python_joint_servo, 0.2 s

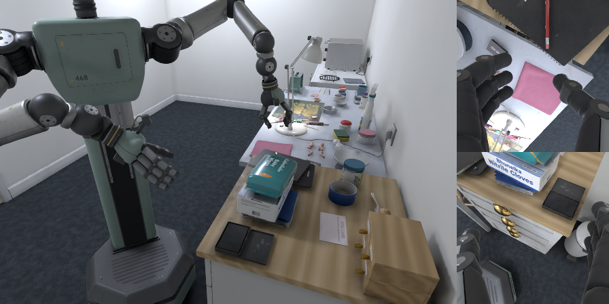R joints 56 28 -62 117 -56 -24 165, 476 119 208, 24 75 -62, 97 -25 7, 126, tips 0 -75 145, 23 74 147, 0 74 147, -23 74 147. L joints 43 120 -64 124 -60 -5 165, 269 615 168, 11 23 -97, -42 -87 -25, 48, tips 0 34 145, 23 -33 146, 0 -32 147, -23 -32 147. Torso joints 775. Camera 1146 -8 611, -80 37 -48, 42 91 0
right.servo_j([0.977, 0.495, -1.082, 2.049, -0.982, -0.412, 2.885])
right.gripper.move(0.126)
right.move_thumb(0.000, -0.075, 0.145)
right.move_index(0.023, 0.074, 0.147)
right.move_middle(0.000, 0.074, 0.147)
right.move_ring(-0.023, 0.074, 0.147)
left.servo_j([0.751, 2.101, -1.117, 2.168, -1.056, -0.092, 2.888])
left.gripper.move(0.048)
left.move_thumb(0.000, 0.034, 0.145)
left.move_index(0.023, -0.033, 0.146)
left.move_middle(0.000, -0.032, 0.147)
left.move_ring(-0.023, -0.032, 0.147)
torso.move(0.775)

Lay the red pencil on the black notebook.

right.servo_j([0.978, 0.492, -1.083, 2.046, -0.983, -0.412, 2.885])
left.servo_j([0.767, 2.143, -1.116, 2.193, -1.043, -0.089, 2.857])
left.gripper.move(0.050)
left.move_thumb(0.000, 0.035, 0.145)
left.move_middle(0.000, -0.033, 0.147)
left.move_ring(-0.023, -0.033, 0.147)
